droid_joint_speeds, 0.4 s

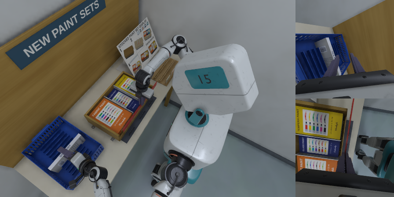R joints 107 27 -96 111 -75 87 -6, 378 -71 167, 0 -1 -100, -100 1 0, 3. L joints 96 89 -109 126 16 -40 -22, 559 395 192, 92 3 -40, 40 -16 90, 45. Torso joints 392. Base. Camera 136 373 1057, 21 -47 -85, -87 -49 5

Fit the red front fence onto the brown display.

[-0.21, -0.19, -0.20, -0.10, -0.26, -0.23, 0.07, 1.00, -0.01, 0.00, -0.01, 0.00, -0.03, 0.01, 0.02, 0.65, 0.005, 0.000, 0.000, 0.000]
